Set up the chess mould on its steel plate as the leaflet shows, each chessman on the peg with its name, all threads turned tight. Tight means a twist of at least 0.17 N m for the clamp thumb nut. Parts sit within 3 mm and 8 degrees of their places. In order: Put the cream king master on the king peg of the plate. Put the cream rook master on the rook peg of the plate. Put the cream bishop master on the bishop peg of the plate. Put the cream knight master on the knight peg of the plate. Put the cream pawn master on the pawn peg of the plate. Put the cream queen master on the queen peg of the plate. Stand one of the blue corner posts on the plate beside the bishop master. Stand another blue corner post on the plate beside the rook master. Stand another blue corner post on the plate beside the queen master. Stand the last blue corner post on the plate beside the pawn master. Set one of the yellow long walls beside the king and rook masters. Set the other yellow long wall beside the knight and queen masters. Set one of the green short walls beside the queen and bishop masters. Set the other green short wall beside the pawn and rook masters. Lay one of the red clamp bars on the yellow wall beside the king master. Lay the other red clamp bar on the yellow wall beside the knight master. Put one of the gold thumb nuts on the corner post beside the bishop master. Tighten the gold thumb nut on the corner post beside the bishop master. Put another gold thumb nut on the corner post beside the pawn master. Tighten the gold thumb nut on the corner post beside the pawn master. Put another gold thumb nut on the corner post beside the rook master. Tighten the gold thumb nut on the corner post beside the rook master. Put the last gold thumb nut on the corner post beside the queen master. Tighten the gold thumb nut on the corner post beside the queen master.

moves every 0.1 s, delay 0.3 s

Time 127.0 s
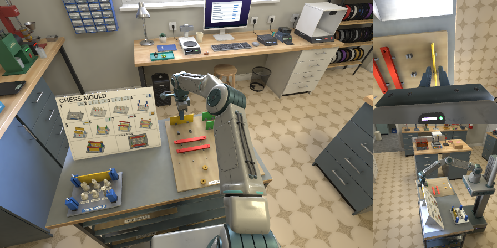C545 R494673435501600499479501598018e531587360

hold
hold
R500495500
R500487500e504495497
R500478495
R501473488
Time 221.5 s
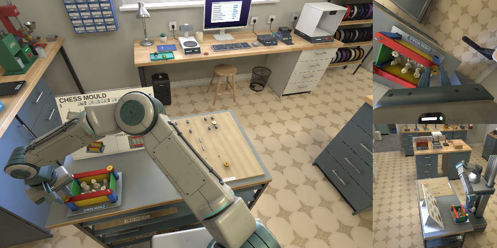C545 R393664319500600500420500440022e474571330

R501499500500557500500
R501499500500557500500
R501499500500556500500e496491487
R500499500500556500500
R500500500500557500500
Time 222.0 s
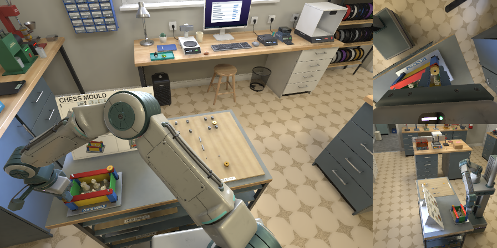C545 R394664319500600500405500531022e472566324

R500500500500557500500
R500500500500557500500
R500500500500557500500
R500500500500557500500
R500500500500557500500
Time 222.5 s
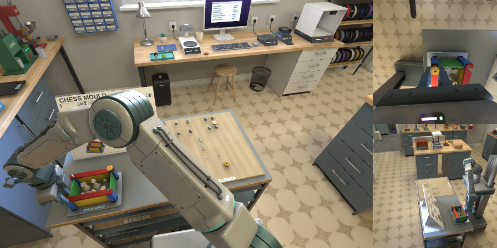C545 R394664319500600500490500600022e469560313

R500500500500556500500
R500500500500556501500
R500500500500557501500
R500500500500557501500e495497486
R500500500500557500500
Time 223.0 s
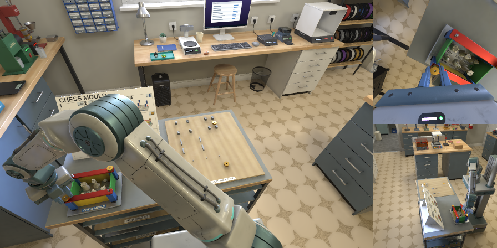C545 R394664319501600500576500566022e466558306

R500500500500557501500
R500500500500556501500
R500499500500556501500
R500499500500557501500
R500499500500557500500
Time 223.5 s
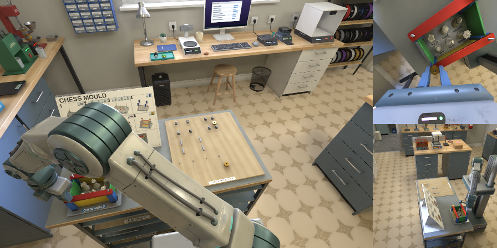C545 R394664319500600500594500466022e463556297

R500499500500557500500
R500499500500557501500
R500499500500553501500e492504480
R500499500500533500500
hold
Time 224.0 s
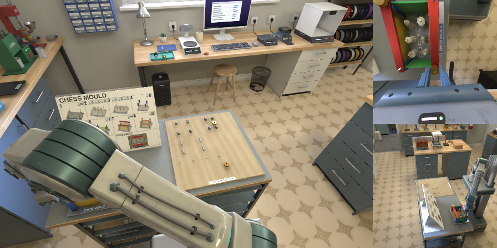C545 R394664319500600500506500400022e459557286

hold
R500499500500500500500
hold
R500499500500500500513
hold
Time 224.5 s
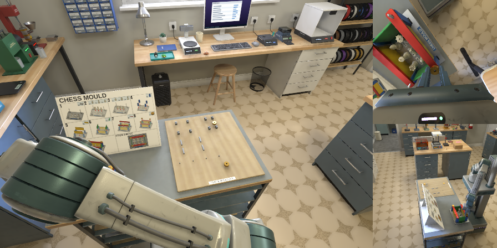C545 R394665319500600500467500406022e458558282

hold
hold
R501500500500496500500
R501500500500476500500
R501500501500455500500
R500500501500444500500
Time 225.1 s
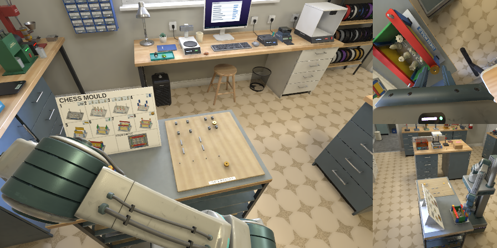C545 R394664319500600500467500406035e458558282

R500500500500442500500
R500500499500442500500
R501500500500442499500
R501500500500442499500
R501500500500442500500
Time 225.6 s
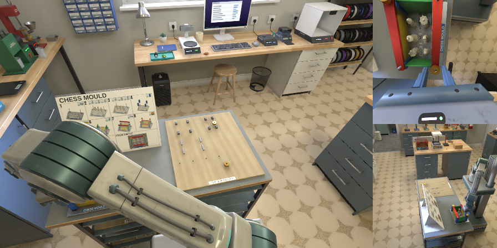C545 R394664319500600500542500409035e460557289

R501500500500442500500
R500500500500442500500
R500500500500442500500
R500500500500442500500
R501500500500442500500
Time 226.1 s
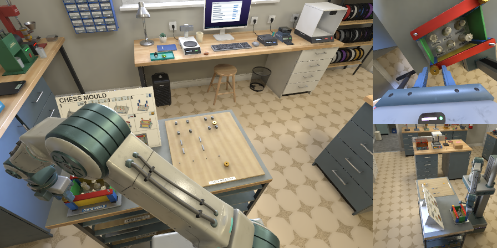C545 R394664319500600500600500495035e464556298

R500500500500442500500
R500500500500442500500
R500500500500442500500
R501500500501442500500
R501499500501442500500
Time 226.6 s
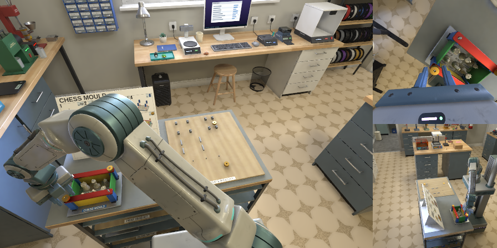C545 R394664319500600500542500591035e468559309

R500499500500442500500
R500500500500442499500
R500500501500442500500
R501500500500442500500
R501500500500442500500
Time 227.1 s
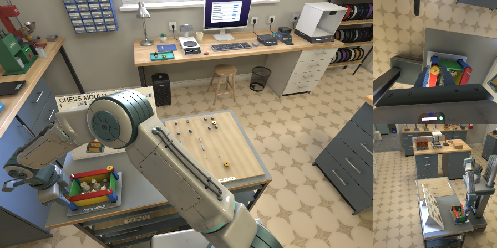C545 R394664319500600500448500586035e470561316

R500500500500442500500
R499500500500442500500
R500500500500442500500e504514516
R500500499500442500500
R500500500500442500500
